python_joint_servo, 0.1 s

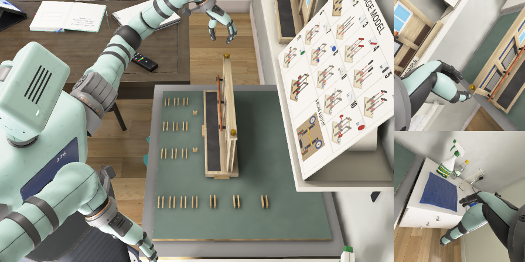R joints 135 60 -86 127 -122 97 -112, 430 -54 282, 0 0 -100, 100 0 0, 81, tips 13 -10 103, 18 89 104, 3 90 105. L joints -36 68 90 93 127 -118 30, 228 669 278, 1 0 -100, -96 -29 -1, 34, tips 13 -16 105, 17 -63 106, 3 -63 105. Torso joints 168. Base. Camera 746 -316 1106, -34 56 -76, 85 53 0
right.servo_j([2.364, 1.042, -1.509, 2.210, -2.129, 1.701, -1.962])
right.gripper.move(0.081)
right.move_thumb(0.013, -0.010, 0.103)
right.move_index(0.018, 0.089, 0.104)
right.move_middle(0.003, 0.090, 0.105)
left.servo_j([-0.620, 1.183, 1.571, 1.630, 2.216, -2.061, 0.529])
left.gripper.move(0.034)
left.move_thumb(0.013, -0.016, 0.105)
left.move_index(0.017, -0.063, 0.106)
left.move_middle(0.003, -0.063, 0.105)
torso.move(0.168)
base.move(0.000, 0.000, 0.000)

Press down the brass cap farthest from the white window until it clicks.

right.servo_j([2.364, 1.040, -1.509, 2.208, -2.130, 1.700, -1.962])
left.servo_j([-0.680, 1.205, 1.645, 1.620, 2.281, -2.104, 0.566])
left.gripper.move(0.035)
left.move_index(0.017, -0.064, 0.105)
